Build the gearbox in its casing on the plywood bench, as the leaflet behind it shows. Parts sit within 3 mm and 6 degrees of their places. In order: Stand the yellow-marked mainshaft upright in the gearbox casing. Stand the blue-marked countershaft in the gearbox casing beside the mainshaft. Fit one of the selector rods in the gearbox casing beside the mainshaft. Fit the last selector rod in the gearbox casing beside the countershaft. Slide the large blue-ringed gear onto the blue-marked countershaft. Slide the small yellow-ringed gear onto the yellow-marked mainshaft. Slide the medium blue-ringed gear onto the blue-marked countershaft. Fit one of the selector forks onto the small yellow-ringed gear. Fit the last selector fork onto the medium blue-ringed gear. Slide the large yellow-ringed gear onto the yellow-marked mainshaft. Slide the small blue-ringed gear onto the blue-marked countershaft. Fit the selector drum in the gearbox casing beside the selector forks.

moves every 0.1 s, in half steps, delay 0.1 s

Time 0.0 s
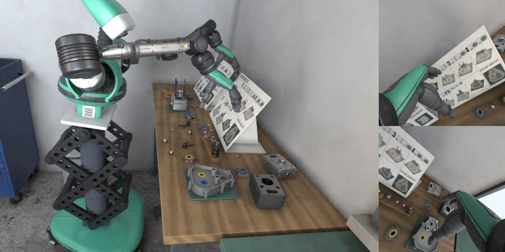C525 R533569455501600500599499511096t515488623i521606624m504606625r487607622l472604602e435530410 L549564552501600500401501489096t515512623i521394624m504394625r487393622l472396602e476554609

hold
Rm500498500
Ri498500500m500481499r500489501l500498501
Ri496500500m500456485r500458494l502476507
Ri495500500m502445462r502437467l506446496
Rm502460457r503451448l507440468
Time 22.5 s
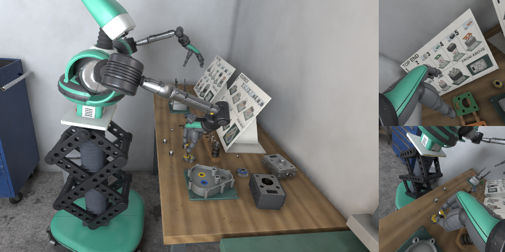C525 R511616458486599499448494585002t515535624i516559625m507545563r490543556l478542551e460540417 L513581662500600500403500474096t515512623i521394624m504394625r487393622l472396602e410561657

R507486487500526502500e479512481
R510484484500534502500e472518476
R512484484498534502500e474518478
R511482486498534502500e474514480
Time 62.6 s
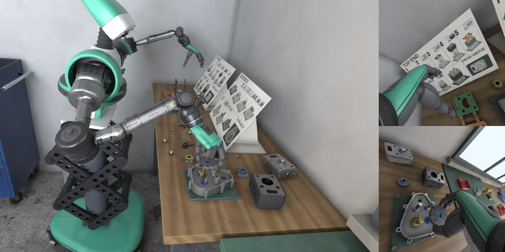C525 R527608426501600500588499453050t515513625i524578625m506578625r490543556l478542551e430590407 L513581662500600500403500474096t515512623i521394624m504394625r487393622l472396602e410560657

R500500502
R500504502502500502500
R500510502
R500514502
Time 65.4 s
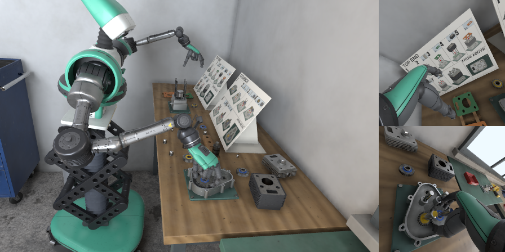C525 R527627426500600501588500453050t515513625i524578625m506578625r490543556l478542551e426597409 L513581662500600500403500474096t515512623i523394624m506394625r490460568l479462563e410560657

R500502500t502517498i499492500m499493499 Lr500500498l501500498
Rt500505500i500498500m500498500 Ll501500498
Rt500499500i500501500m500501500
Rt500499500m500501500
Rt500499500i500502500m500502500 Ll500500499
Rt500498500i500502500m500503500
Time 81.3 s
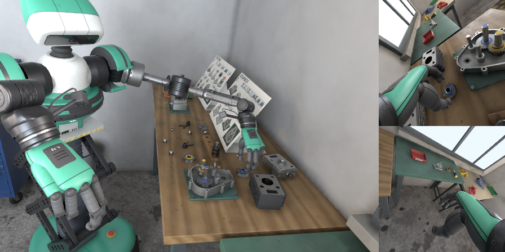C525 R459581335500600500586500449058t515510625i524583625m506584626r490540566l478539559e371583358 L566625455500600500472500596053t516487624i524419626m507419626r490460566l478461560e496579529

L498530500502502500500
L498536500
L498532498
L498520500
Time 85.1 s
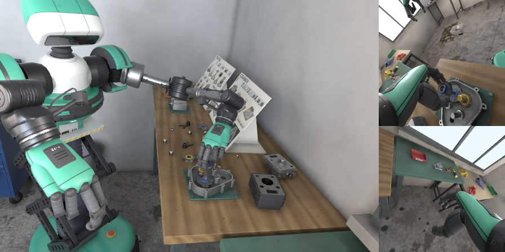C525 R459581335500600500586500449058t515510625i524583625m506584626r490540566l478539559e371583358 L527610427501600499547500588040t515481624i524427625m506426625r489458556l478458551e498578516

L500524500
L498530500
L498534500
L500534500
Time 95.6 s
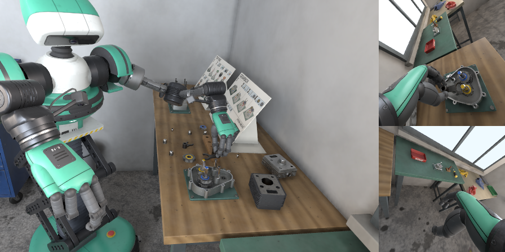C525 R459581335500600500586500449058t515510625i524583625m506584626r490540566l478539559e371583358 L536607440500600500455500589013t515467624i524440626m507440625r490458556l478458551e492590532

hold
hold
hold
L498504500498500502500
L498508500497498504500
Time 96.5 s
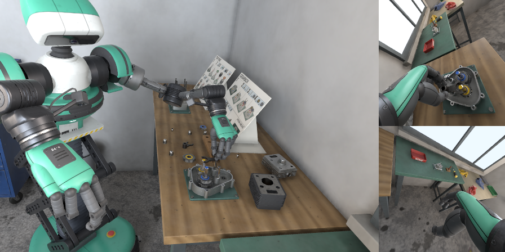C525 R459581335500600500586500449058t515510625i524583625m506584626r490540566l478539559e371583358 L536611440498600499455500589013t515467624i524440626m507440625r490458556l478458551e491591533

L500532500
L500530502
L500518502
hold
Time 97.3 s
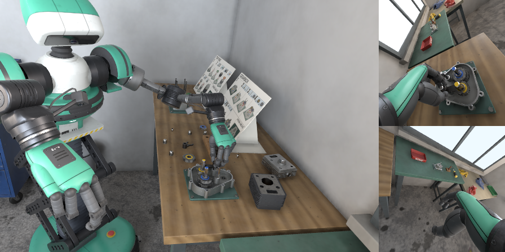C525 R459581335500600500586500449058t515510625i524583625m506584626r490540566l478539559e371583358 L536617440498600499455500589013t515467624i524440626m507440625r490458556l478458551e490593534

L500510500
L498512500
L500510500
L500506500
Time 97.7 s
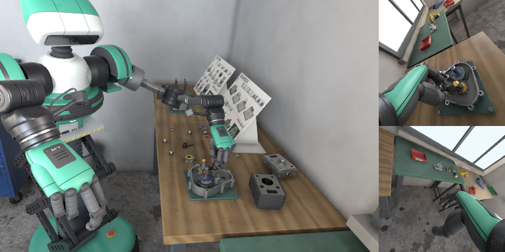C525 R459581335500600500586500449058t515510625i524583625m506584626r490540566l478539559e371583358 L536619440498600499455500590013t515468624i524440626m507440625r490458556l478458551e490594534

hold
hold
Lt501494498i499504499m500503499
Lt501500500i500500501m500501500
Lt500501500i500499500m500499500
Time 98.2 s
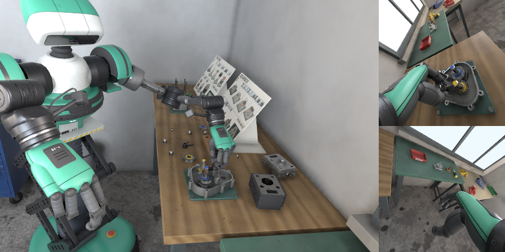C525 R459581335500600500586500449058t515510625i524583625m506584626r490540566l478539559e371583358 L536619440498600499455500590015t516469624i524439626m507440625r490458556l478458551e490594534

Lt500501500i500498500m500498500
Lt500502500i500498499m500497500
Li500498500
Li500498500
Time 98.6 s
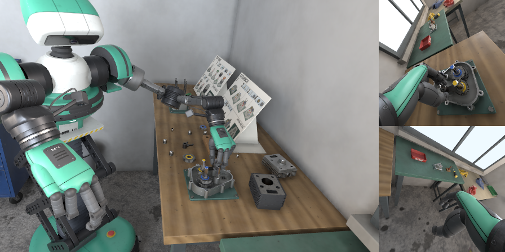C525 R459581335500600500586500449058t515510625i524583625m506584626r490540566l478539559e371583358 L536620440498600499455500590019t515471624i524437626m507437625r490458556l478458551e490594534

Li500498500m500499500r500500503l500502504
L500488500r500501504l500501503
L500470500r500502507l501502505
L498450502500504500500t500502500i500497500m500497500l501501503
L497438504500512500500r500501505
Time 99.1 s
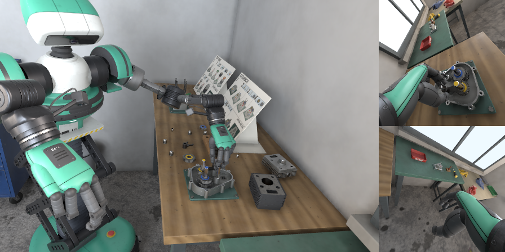C525 R459581335500600500586500449058t515510625i524583625m506584626r490540566l478539559e371583358 L536614440498600499456500590021t515471624i524435626m507435625r490460563l479461556e491592533

L493444515500520500500r500500502l500500502
L483462533500530500500r500500502
L476480548498536500500l500500502
L474496556500538500500l500500502e489488551
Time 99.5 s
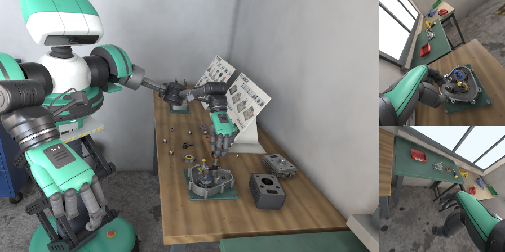C525 R459581335500600500586500449058t515510625i524583625m506584626r490540566l478539559e371583358 L534606445499600499472500596025t515473624i524433626m507433625r490460566l478461558e491589537

L474504558500538500500
L472508557500538500500
L472512555500538500500
L472514555500538500500
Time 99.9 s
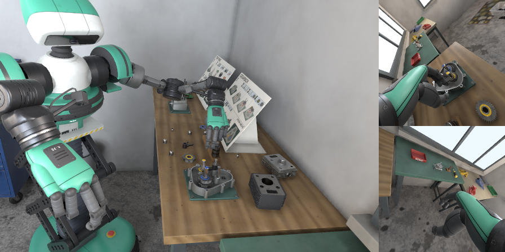C525 R459581335500600500586500449058t515510625i524583625m506584626r490540566l478539559e371583358 L528607457500600500499500600025t515473624i524433626m507433625r490460566l478461559e488587548

L472514555500538502500
L472514555500538502500
L472516555500538500500
L472518555502536500500
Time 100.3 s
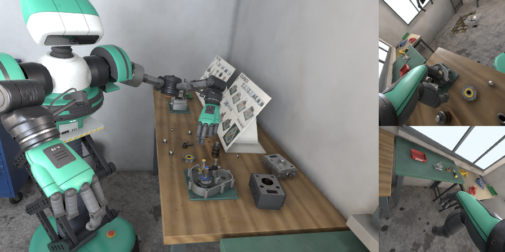C525 R459581335500600500586500449058t515510625i524583625m506584626r490540566l478539559e371583358 L522610468500600499526501596025t515473624i524433626m507433625r490460566l478461559e484586556

L474518554502536500500
L474520554500538500500
L474522554500538500500
L474524554500538500500
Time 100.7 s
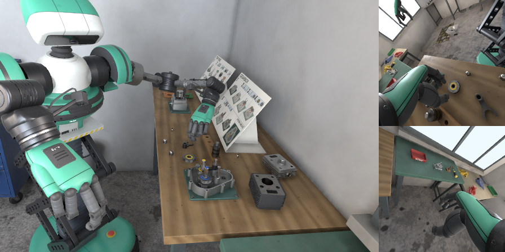C525 R459581335500600500586500449058t515510625i524583625m506584626r490540566l478539559e371583358 L516614480500600500552500586025t515473624i524433626m507433625r490460566l478461559e481583562

L475524552500536500500
L473528550500536502500
L476530544500536502500
L482530535502532500500
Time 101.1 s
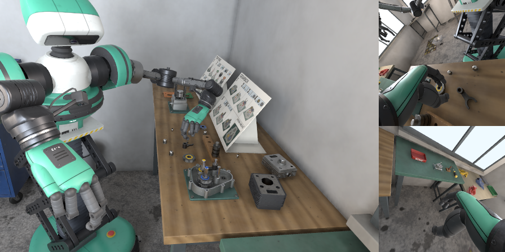C525 R459581335500600500586500449058t515510625i524583625m506584626r490540566l478539559e371583358 L511620490500600499573501569025t515473624i524433626m507433625r490460566l478461559e478580567

L489524522502522500500
L496512509
hold
hold
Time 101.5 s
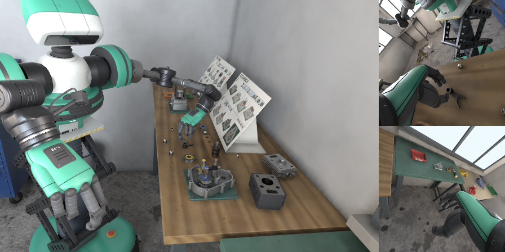C525 R459581335500600500586500449058t515510625i524583625m506584626r490540566l478539559e371583358 L509624494500600500581500559025t515473624i524433626m507433625r490460566l478461559e477580567

L498516500
L496532497
L496540497
L498536498
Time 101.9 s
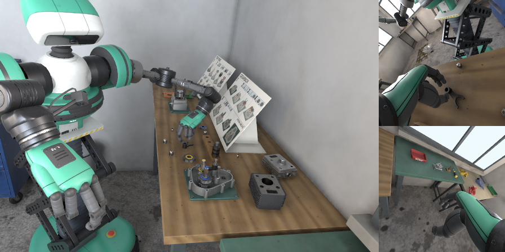C525 R459581335500600500586500449058t515510625i524583625m506584626r490540566l478539559e371583358 L509628494500600500581500559025t515473624i524433626m507433625r490460566l478461559e477582567

L500524500
hold
hold
hold
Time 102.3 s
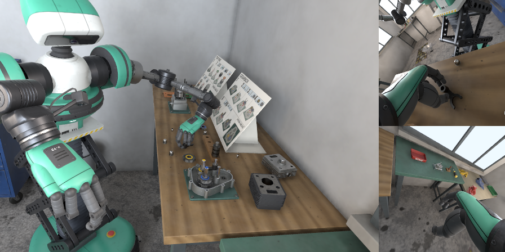C525 R459581335500600500586500449058t515510625i524583625m506584626r490540566l478539559e371583358 L509632494500600500581500559025t515473624i524433626m507433625r490460566l478461559e477583567

Lt500495500i500506500m500505500
hold
Lt500495500i500506500m500506500
Lt500496500i500506500m500506500
Lt499500500i500502500m500503500
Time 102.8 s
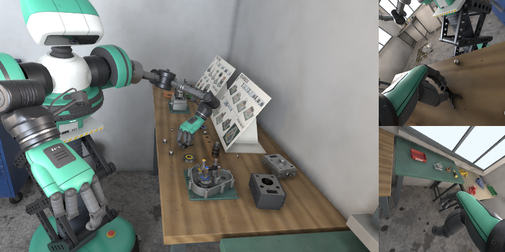C525 R459581335500600500586500449058t515510625i524583625m506584626r490540566l478539559e371583358 L509632494500600500581500559015t515469625i524438626m507438626r490460566l478461559e477583567

Lt500495498i499503498m499502498
Lt501489497i499504498m499503498r500500497l501500498
Lt501485495i499506498m499505497
L500490500500496500500m500505498r500500497l501499497
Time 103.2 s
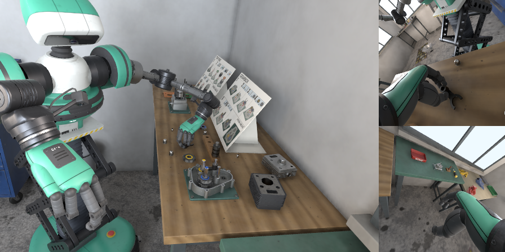C525 R459581335500600500586500449058t515510625i524583625m506584626r490540566l478539559e371583358 L509632494500600500581500559013t515468624i524440625m506440625r490460564l479461558e477583567

L500472500500492500500i499507498m500506498r500500497
L501460496500484500500t501488497l500500498e499466514
L502458488500472500500r500500497l500500498e497462516
L508462479500464500500e495470513
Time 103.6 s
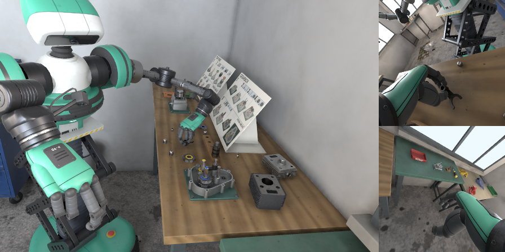C525 R459581335500600500586500449058t515510625i524583625m506584626r490540566l478539559e371583358 L509626493500600500575500566012t515467624i524440626m506440625r491460561l479460555e476577569

L512468470500462500500m500506497r500500497l500499498
L515474466500462500500
L518476463500462500500r499499498l500499498
L516478462500462500500
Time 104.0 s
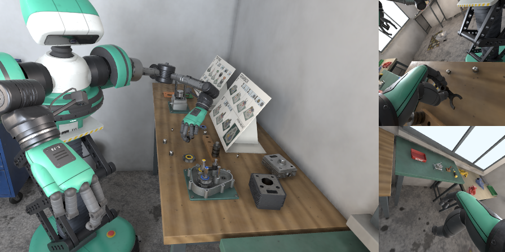C525 R459581335500600500586500449058t515510625i524583625m506584626r490540566l478539559e371583358 L512620487500600500554500584012t515467624i524440626m506440625r491460558l479459553e476576569

L516480462498462498500
L516482462498460498500r500499499l500499499
L516482461500460500500
L516484461500462500500
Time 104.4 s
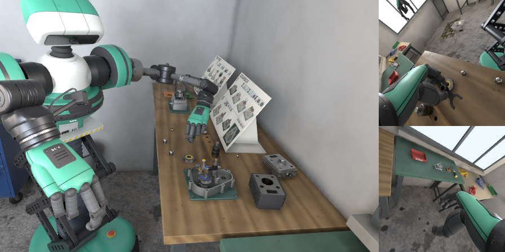C525 R459581335500600500586500449058t515510625i524583625m506584626r490540566l478539559e371583358 L515616479500600500528500596012t515467624i524440625m506440625r490459557l478458552e478577568

L518484461500462500500r500499499l500500499
L518484461500462500500
L517484459500462498500
L517484459500462498500
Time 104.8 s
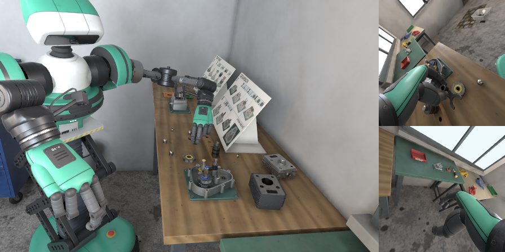C525 R459581335500600500586500449058t515510625i524583625m506584626r490540566l478539559e371583358 L519613470500600500501500600012t515467624i524440625m506440625r490458556l478458551e480581564

L516484461500460500500
L516486461500460500500
L518486461498462498500
L518488461500462498500
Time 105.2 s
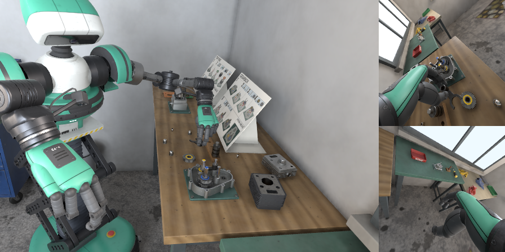C525 R459581335500600500586500449058t515510625i524583625m506584626r490540566l478539559e371583358 L524610461500600500469500595012t515467624i524440625m506440625r490458556l478458551e484585557

L516488461500462500500
L517486459500460500500
L517488459500460500500
L517488459500462498500
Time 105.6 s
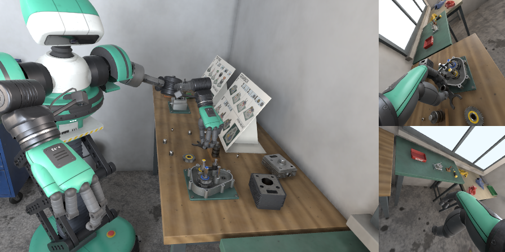C525 R459581335500600500586500449058t515510625i524583625m506584626r490540566l478539559e371583358 L527607453500600500446500584012t515467624i524440625m506440625r490458556l478458551e488588547

L516488461500462498500
L516488461500462500500
L517488459500462500500
L517490459500462500500
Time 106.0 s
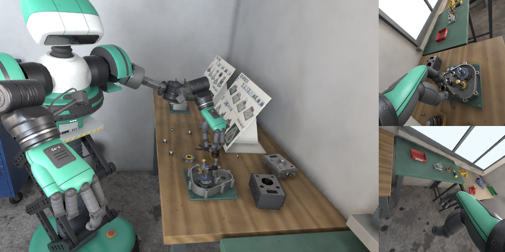C525 R459581335500600500586500449058t515510625i524583625m506584626r490540566l478539559e371583358 L531605444500600500423500564012t515467624i524440625m506440625r490458556l478458551e491590535

L517494459500462498500
L519498459500462498500
L517502459500462500500
L516506461500462500500
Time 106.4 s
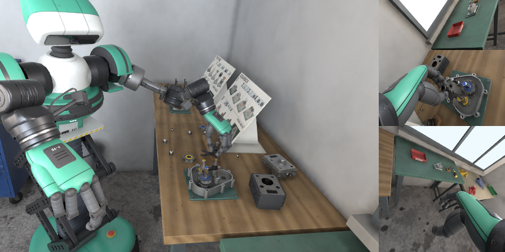C525 R459581335500600500586500449058t515510625i524583625m506584626r490540566l478539559e371583358 L535604436500600500410500543012t515467624i524440625m506440625r490458556l478458551e493590521

L516510464500464498500t502487496i498507498r500499500
L510508473500474498500
hold
hold
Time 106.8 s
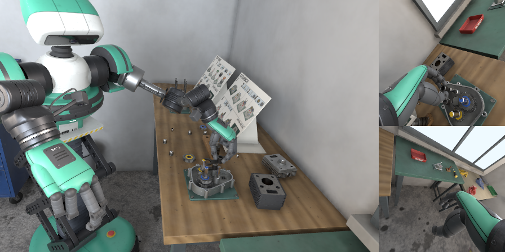C525 R459581335500600500586500449058t515510625i524583625m506584626r490540566l478539559e371583358 L538606429501600500402500522012t516467624i524440626m506440625r490457556l478458551e493590511

L500500502m500505498
hold
L500502500498502500500
L500506500494502499500
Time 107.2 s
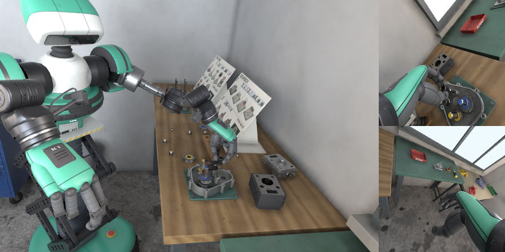C525 R459581335500600500586500449058t515510625i524583625m506584626r490540566l478539559e371583358 L538606429501600500403501522012t516467624i524440626m506440625r490457556l478458551e493590512

L498508502490504498500
L497510504490504498500
L500512502
L500516500498502502500
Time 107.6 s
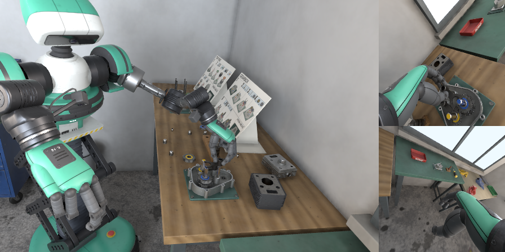C525 R459581335500600500586500449058t515510625i524583625m506584626r490540566l478539559e371583358 L538609429502600494403503524012t516467624i524440626m506440625r490457556l478458551e492593515

L500518498
L500526500500500500500
L500532502
L500532502
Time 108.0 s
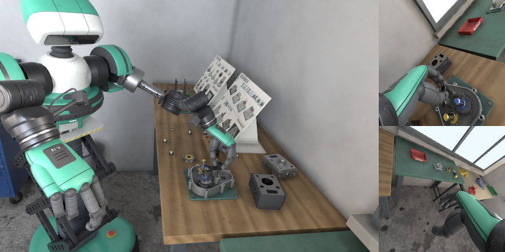C525 R459581335500600500586500449058t515510625i524583625m506584626r490540566l478539559e371583358 L538613429501600494403503525012t516467624i524440626m506440625r490457556l478458551e491595517

L500524500
L498512500
L498502500
hold
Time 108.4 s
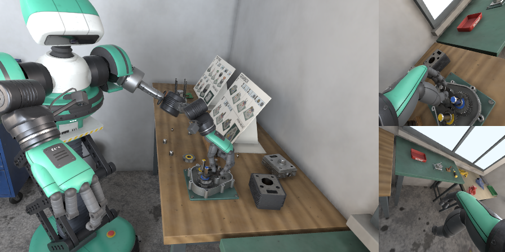C525 R459581335500600500586500449058t515510625i524583625m506584626r490540566l478539559e371583358 L537618429502600494403503525012t516467624i524440626m506440625r490457556l478458551e491596517

hold
L500504500500498500500
L500510500
L500512500e501500504
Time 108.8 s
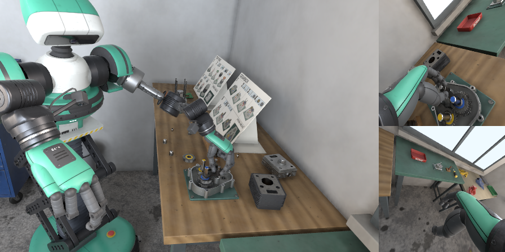C525 R459581335500600500586500449058t515510625i524583625m506584626r490540566l478539559e371583358 L538618429502600494403503524012t516467624i524440626m506440625r490457556l478458551e490597517

L500510500e501498504
hold
L500502500
hold
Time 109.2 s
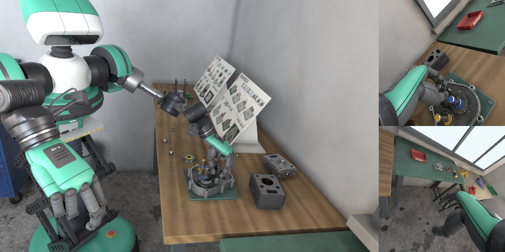C525 R459581335500600500586500449058t515510625i524583625m506584626r490540566l478539559e371583358 L538620429502600494403503524012t516467624i524440626m506440625r490457556l478458551e490596518

Lt500487496m500504499
hold
hold
L498500500t501490497i499506498m500504499
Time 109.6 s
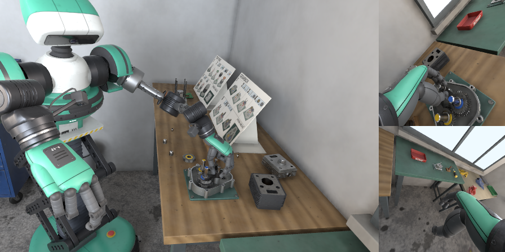C525 R459581335500600500586500449058t515510625i524583625m506584626r490540566l478539559e371583358 L538620429502600494403503524012t515467624i524440626m507439626r490457556l478458551e491596518

Lt500497499i500502499m500501499
Lt500501500i500499500m500499500
Lt500501500i500499500
Lt500502500i500498500m500498500
Lt500502500i500498500m500498500
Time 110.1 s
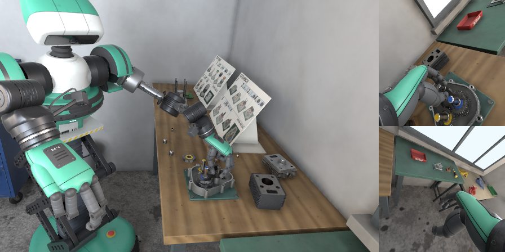C525 R459581335500600500586500449058t515510625i524583625m506584626r490540566l478539559e371583358 L537620429502600494403503524017t515469624i524438626m507437626r490457556l478458551e490596517

Lt500503500i499497500m500497500
Lm500498500
L500498500t500503500i500499500
L502484500
L502464500t501504500i500497500m500498500r500500501l500500501
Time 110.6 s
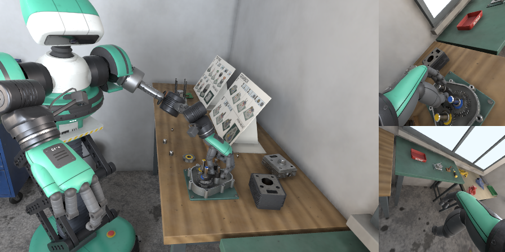C525 R459581335500600500586500449058t515510625i524583625m506584626r490540566l478539559e371583358 L537620429502600494403503524022t515472624i523435626m507435626r490457556l478458551e491596517

L500446502t500508500i500492500m500492500r500502504l500502504
L497438505500502500500t500512500i500487500m500487500r500501503l500501503
L484450527502508500500t500514500i500485500m500485500r500502506l501501504
L470470553502514500500t500510500l500500503
